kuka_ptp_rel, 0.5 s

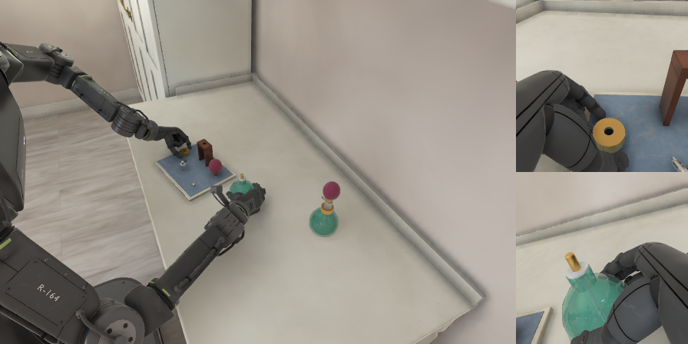R joints 20 27 -35 88 65 -26 37, 564 -51 803, 9 88 -47, 100 -9 2, 65, tips 12 2 105, 17 77 106, 3 81 105, -10 77 102, -23 77 91. L joints 41 63 -81 120 -1 -57 137, 478 217 782, 36 -46 -81, -78 -62 0, 26, tips 13 -12 104, 13 -66 105, 5 -36 62, -8 -33 55, -18 -33 50. Torso joints 690. Base. Camera 302 -633 1446, 35 66 -67, 89 -45 2

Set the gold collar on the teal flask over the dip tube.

R: GRIP(49.4)
R: SET_thumb({thumb_x 1.1, thumb_y 0.6, thumb_z -0.2})
R: SET_ring({ring_x 0.6, ring_y -0.3, ring_z 1.1})
L: GRIP(1.6)
L: SET_thumb({thumb_x -0.2, thumb_y -7.2, thumb_z 0.4})
L: SET_index({index_x 0.3, index_y 8.6, index_z 0.3})
